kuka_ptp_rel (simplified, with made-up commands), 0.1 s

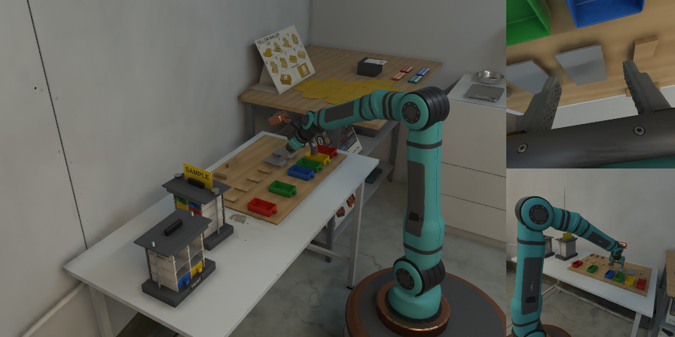R joints 45 3 115 26 31 -42, 596 -462 74, 54 -21 -82, 37 93 1, 68. Base. Camera 350 1400 1045, 18 -86 -48, -98 -20 -2

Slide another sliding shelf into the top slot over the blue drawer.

PTP_REL {A1 0.01, A2 0.35, A3 0.18, A4 0.44, A5 -0.48, A6 -0.52}
